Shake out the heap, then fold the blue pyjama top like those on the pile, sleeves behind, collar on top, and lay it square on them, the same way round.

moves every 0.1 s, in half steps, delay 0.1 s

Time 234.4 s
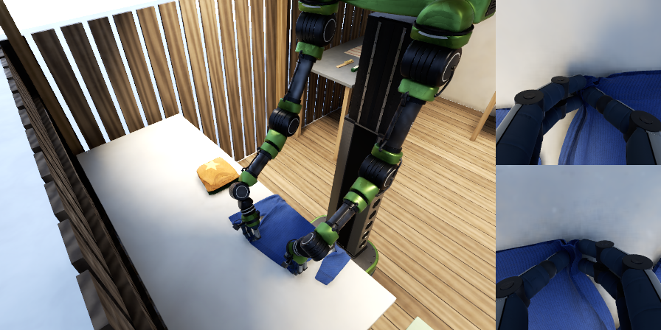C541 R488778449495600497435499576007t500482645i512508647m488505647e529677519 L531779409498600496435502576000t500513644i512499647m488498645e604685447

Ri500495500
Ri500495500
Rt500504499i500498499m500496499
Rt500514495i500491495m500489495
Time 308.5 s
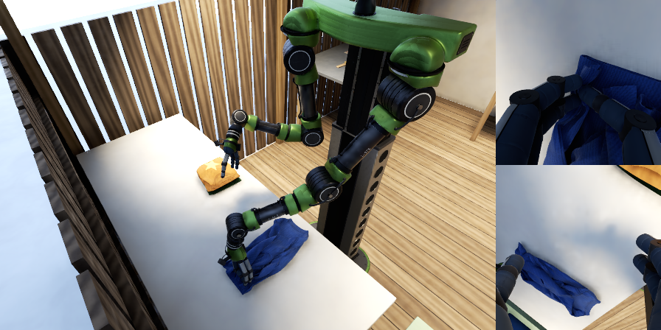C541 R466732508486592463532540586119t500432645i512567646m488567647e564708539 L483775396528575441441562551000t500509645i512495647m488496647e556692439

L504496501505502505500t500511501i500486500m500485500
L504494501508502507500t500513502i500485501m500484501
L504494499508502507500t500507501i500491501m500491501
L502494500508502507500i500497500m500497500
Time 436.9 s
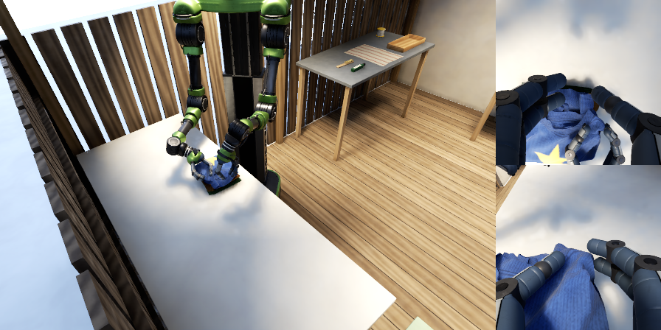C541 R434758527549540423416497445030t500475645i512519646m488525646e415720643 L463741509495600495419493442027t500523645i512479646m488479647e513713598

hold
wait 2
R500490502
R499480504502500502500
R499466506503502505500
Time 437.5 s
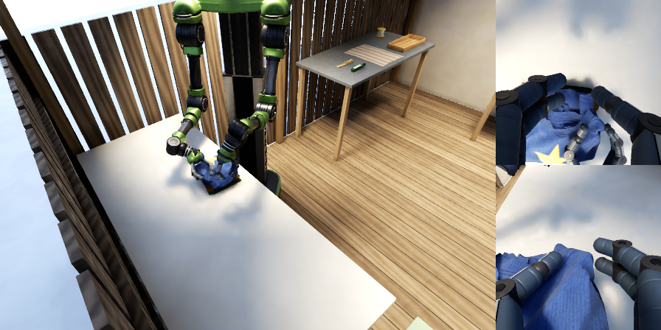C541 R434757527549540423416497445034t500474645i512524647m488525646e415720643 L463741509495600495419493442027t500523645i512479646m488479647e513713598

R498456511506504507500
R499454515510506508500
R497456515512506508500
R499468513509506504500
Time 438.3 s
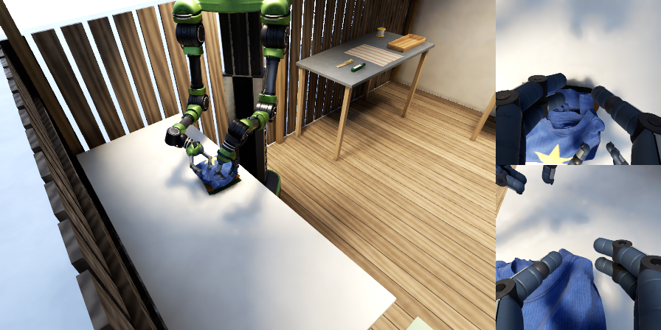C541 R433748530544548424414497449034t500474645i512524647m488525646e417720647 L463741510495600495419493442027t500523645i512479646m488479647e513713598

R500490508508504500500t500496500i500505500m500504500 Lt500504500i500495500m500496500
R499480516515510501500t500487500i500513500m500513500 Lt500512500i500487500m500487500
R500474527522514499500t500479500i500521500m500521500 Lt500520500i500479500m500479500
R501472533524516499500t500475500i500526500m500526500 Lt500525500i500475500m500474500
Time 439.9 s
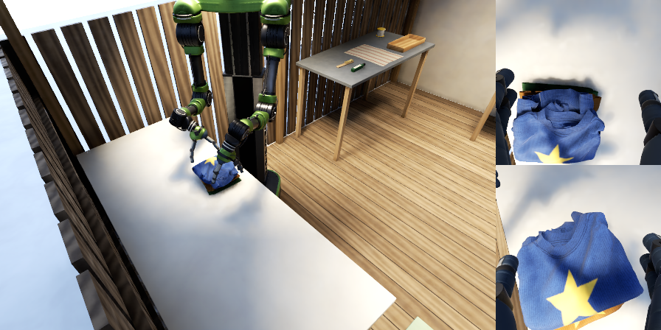C541 R434741548529574439405513471126t500425646i512574646m488574647e420721659 L463741510495600495419493442126t500575645i512426646m488426646e513713598

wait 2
R500494502 L500494502
R500484502e499486496 L500484502e500486500
R500468502e499470496 L500468502e500470500
R500450502e499454496 L500450502e500452498
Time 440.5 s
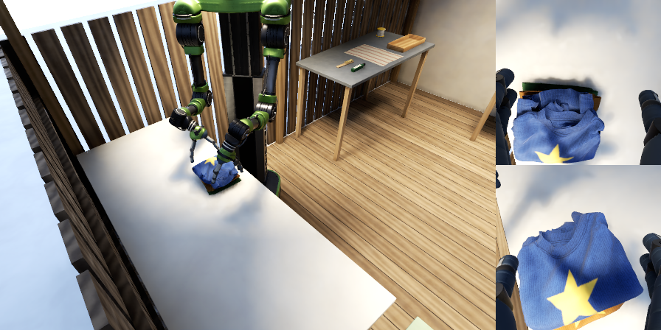C541 R434741548529573439405513471126t500425646i512574647m488574647e420721659 L463741510495600496419493442126t500575645i512426646m488426646e512712598

R500434502e499446494 L501434504e499444496
R500432502e499444494 L501432504e499442496
R502434502e499444494 L500432502e499442496
R502440502e499444496 L500440502e499442496
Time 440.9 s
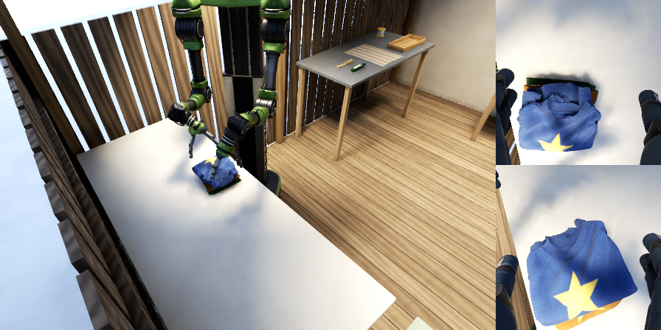C541 R434732548529573438405513471126t500425646i512574647m488574647e420713659 L463732510495600495419493442126t500575645i512426646m488426646e512705598

R502444502e500444498 L500444502e500442498
R500444502e500442498 L500444502e500442500
R500444502e500442498 L500444502e500442500
R500442502e500442498 L500442502e500442498
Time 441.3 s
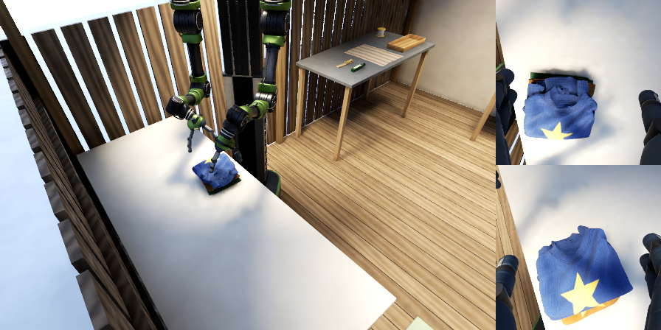C541 R434723548529573439405513471126t500425646i512574647m488574647e420705659 L463723510495600495419493442126t500575645i512426646m488426646e512696598

R500448502e500442498 L502448502e500442500
R500460502e500448500 L502460502e502448502
hold
hold
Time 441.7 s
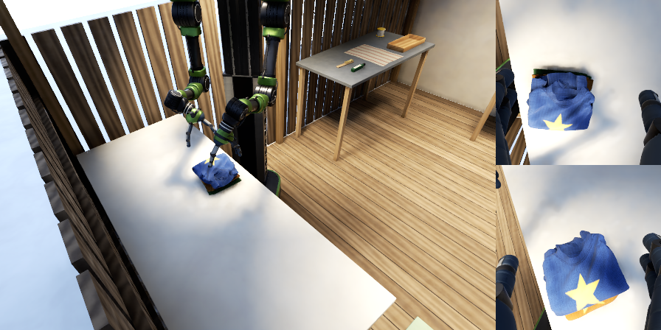C541 R434715548529573439405513471126t500425646i512574647m488574647e420696659 L463715509495600495419493442126t500575645i512426646m488426646e512687598

hold
L500496502
hold
hold
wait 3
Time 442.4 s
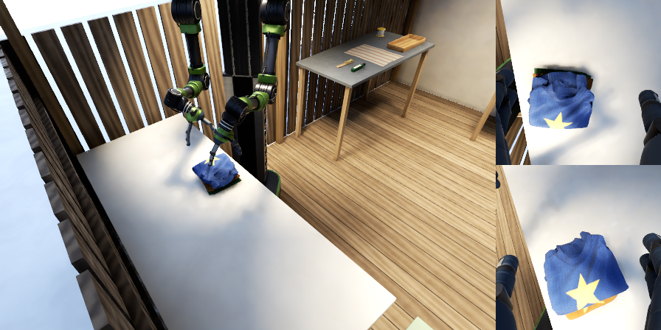C541 R434714548529573439405513471126t500425646i512574647m488574647e420694659 L463714509495600495419493442126t500575645i512426646m488426646e513685598

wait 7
L504502507t500493500i500508500m500507500
L506508511t500488500i500513500m500512500
L511514520502502502500t500489500i500512500m500512500
L514520526t500489500i500512500m500511500
L517526531502504502500t500489500i500512500m500511500
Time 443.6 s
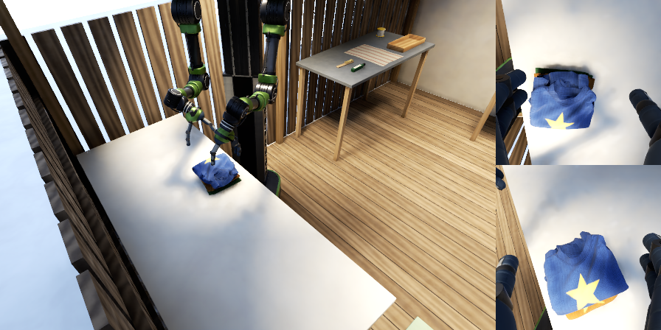C541 R434714548529573439405513471126t500425646i512574647m488574647e420694659 L464715511494600496418493443108t500564646i512439647m488439647e513686599

L517530533502504502500t500489500i500512500m500511500
L518532537504504501500t500489500i500512500m500511500
L516532537t500489500i500512500m500511500
L517532539504502501500t500489500i500512500m500512500
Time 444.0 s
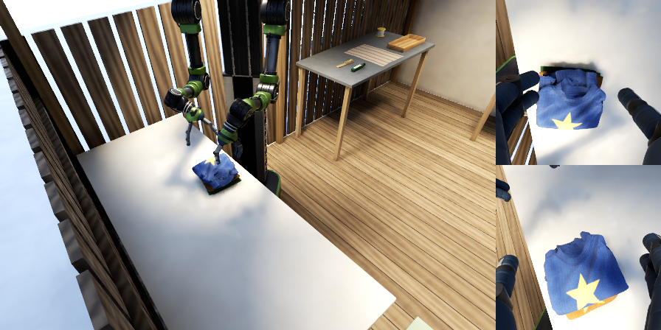C541 R434714548529573439405513471126t500425646i512574647m488574647e420694659 L466720516494600498417493444081t500550646i512454647m488452647e515688604

L514534538504502501500t500489500i500512500m500512500
L514534538504504501500t500489500i500512500m500512500
L512534538504504501500t500488500i500512500m500512500
L510534539504504501500t500488500i500505500m500511500
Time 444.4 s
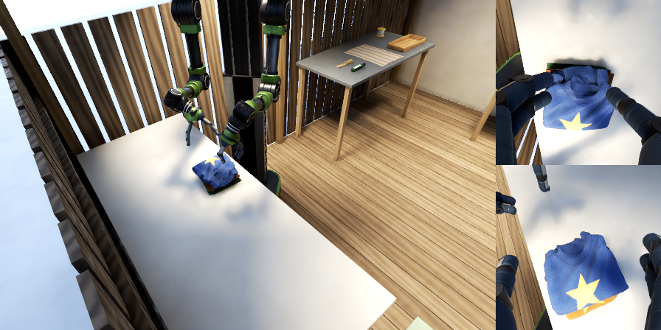C541 R434714548529573439405513471126t500425646i512574647m488574647e420694659 L468725522493600500416494445053t500537646i512468647m488466647e518690609

L508532537t500494500i500505500m500505500
L508534537504502501500i500501500m500501500
L506534536504502501500t500494498i500506499m500504499
L506534538t500497500i500502500m500502500
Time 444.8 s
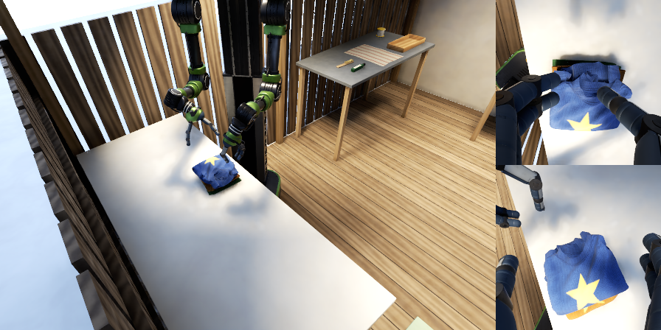C541 R434714548529573439405513471126t500425646i512574647m488574647e420694659 L470730527493600502416495446039t500529646i512473647m488472647e520691614

L504534536504502499500t500495498i500503499m500504499
L502534538t500501500i500499500m500501500
L502534536502502500500
L500534539502502500500t500502501
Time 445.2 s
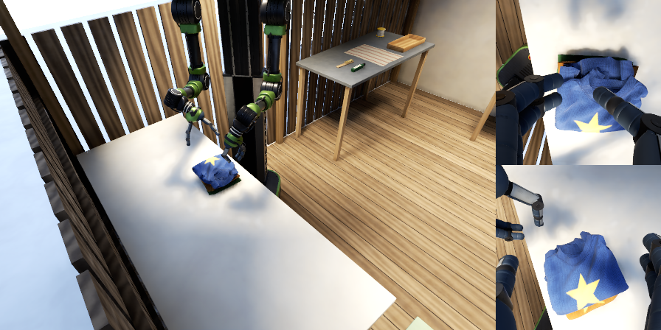C541 R434714548529573439405513471126t500425646i512574647m488574647e420694659 L470736533493600504415496447032t500525645i512476646m488476646e521692618

L498534539m500499500
L496536540502500500500
L496536538504500499500
L494536538
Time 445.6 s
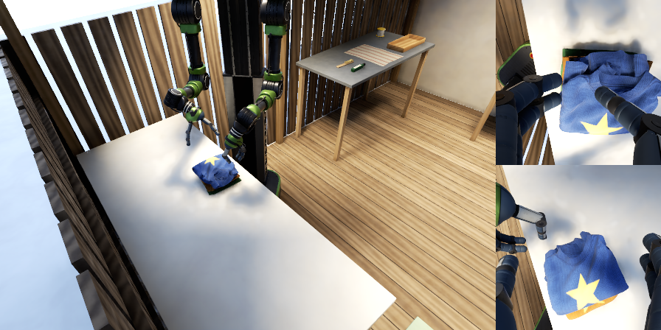C541 R434714548529573439405513471126t500425646i512574647m488574647e420694659 L470742538493600505415497448035t500526646i512475646m488475646e523693623

L494534538
L492532539502502500500
L493530534
L492524528502502502500
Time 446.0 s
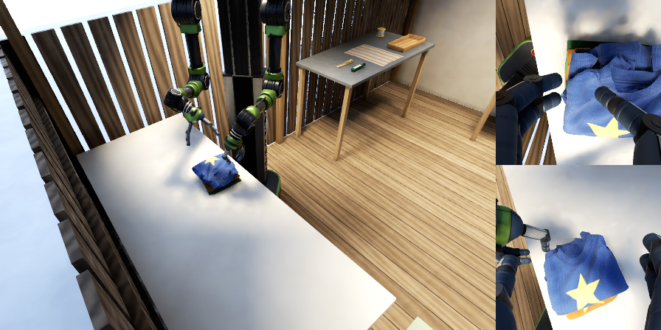C541 R434714548529573439405513471126t500425646i512574647m488574647e420694659 L469747544493600507415498448035t500526646i512475646m488475646e524693627

L494520522
L497512515
hold
hold
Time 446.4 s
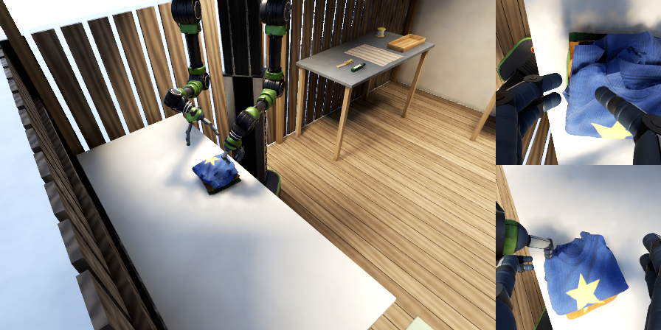C541 R434714548529573439405513471126t500425646i512574647m488574647e420694659 L468750547493599508414498448035t500526646i512475646m488475646e525693629

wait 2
L499504504
L497508505
L496518509
L494524510
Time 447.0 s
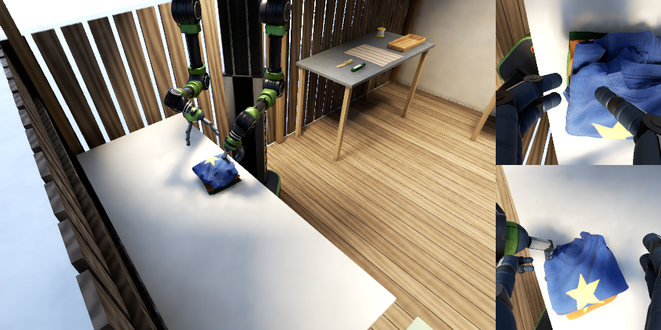C541 R434714548529573439405513471126t500425646i512574647m488574647e420694659 L468751548493599508414498448035t500526646i512475646m488475646e525693629

L494532510
L496536509
L497536507
L499534504
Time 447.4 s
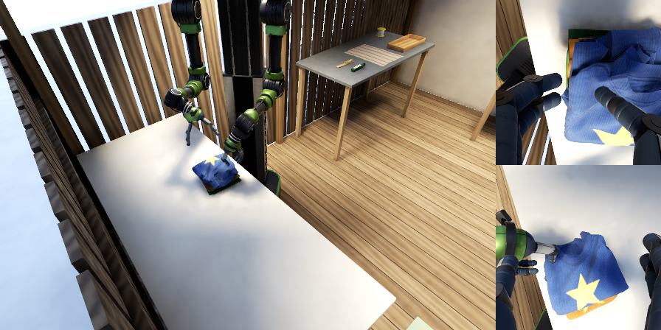C541 R434714548529573439405513471126t500425646i512574647m488574647e420694659 L467755549493599508414498449035t500526646i512475646m488475646e526693630

L498528502
L500522502
hold
L500506502
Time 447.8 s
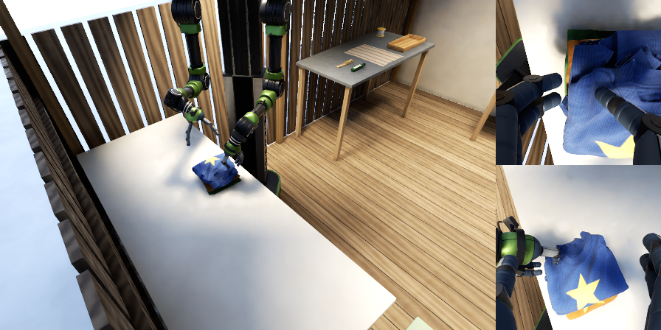C541 R434714548529573439405513471126t500425646i512574647m488574647e420694659 L466760549493599508414498449035t500526646i512475646m488475646e525693629

hold
hold
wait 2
Lt500495500i500504500m500504500
hold
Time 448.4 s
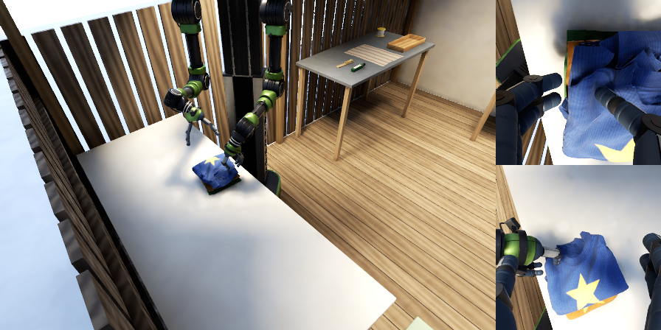C541 R434714548529573439405513471126t500425646i512574647m488574647e420694659 L466761549493599508414498448035t500526646i512475646m488475646e525693629

Lt500495500m500504500
Lt500495500i500504500m500504500
Lt500495500i500504500m500504500
Lt500495500i500504500m500504500
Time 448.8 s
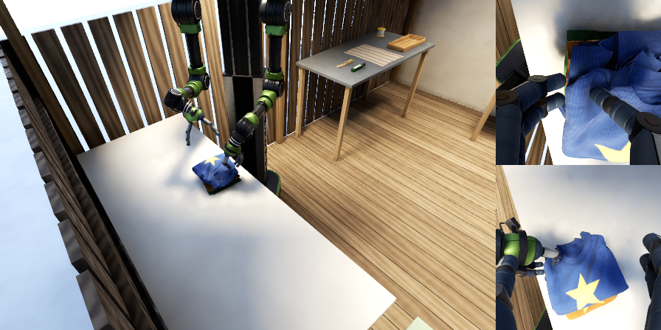C541 R434714548529573439405513471126t500425646i512574647m488574647e420694659 L466761549493599508414498448023t500520646i512480646m488480646e525693629

Lt500495500i500504500m500504500
Lt500495500i500504500m500504500
Lt500495500i500504500m500504500
Lt500495500i500504500m500504500
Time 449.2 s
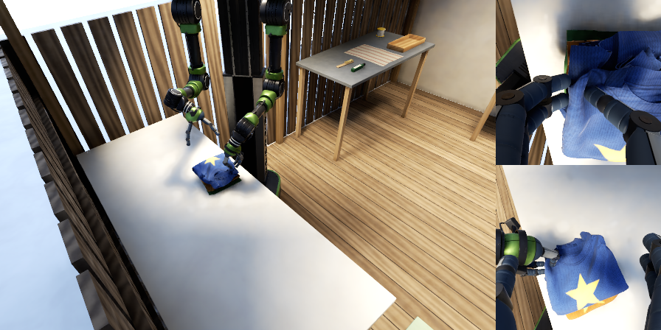C541 R434714548529573439405513471126t500425646i512574647m488574647e420694659 L466761549493599508414498448013t500514646i512484646m488484646e525693629

Lt500495500i500504500m500505500
Lt500494500i500504500m500505500
Lt500494499i500504500m500505500
Lt500494499i500504500m500505500
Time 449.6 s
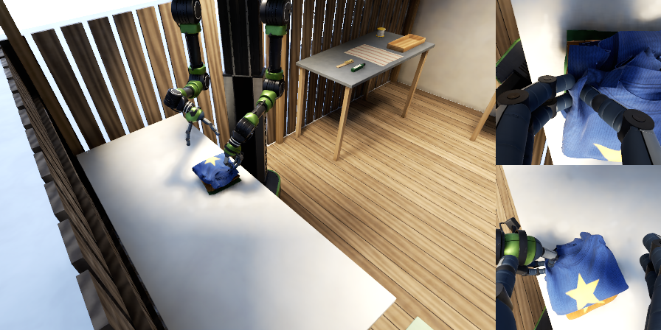C541 R434714548529573439405513471126t500425646i512574647m488574647e420694659 L466761549493599508414498448003t500509646i512488646m488489647e525693629

Lt500494499i500505500m500506500
Lt500498500i500506500
Li500506499m500508499
Lt500498498i500508499m500508498
Li500508499m500509498
